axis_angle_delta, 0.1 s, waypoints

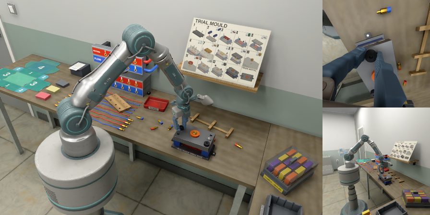R 541 -212 116, 7 -3 -100, 94 -34 8, 27. Camera -377 -811 1059, 62 51 -60, 65 -76 2

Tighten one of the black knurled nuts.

position: 0.0 -0.3 0.0; rotation: 0.00 -0.05 -1.00 12.0; gripper: 1.8
